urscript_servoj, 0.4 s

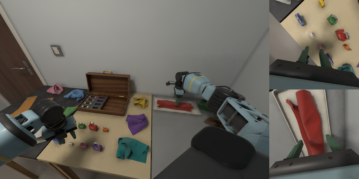R joints 82 58 -61 42 77 -84 -66, 504 -644 878, -1 1 -100, 74 -68 -1, 78. L joints 93 20 -79 84 70 -92 61, 547 88 928, 9 1 -100, 0 -100 -1, 36. Torso joints 465. Base. Head -31 34. Camera 151 -46 1401, 70 -43 -57, -52 -85 0
servoj([1.4339, 1.0142, -1.0668, 0.7369, 1.3412, -1.4657, -1.1550]) # right
rq_move(74) # right
servoj([1.6288, 0.3565, -1.3735, 1.4589, 1.2190, -1.6031, 1.0665]) # left
rq_move(171) # left
set_torso([0.465])
set_base([0.000, 0.000, 0.0000])
set_head([-0.5486, 0.6011])

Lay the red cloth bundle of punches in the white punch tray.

servoj([1.4220, 0.9644, -1.0683, 0.6532, 1.3267, -1.4280, -1.1883]) # right
set_base([0.000, 0.000, -0.0005])
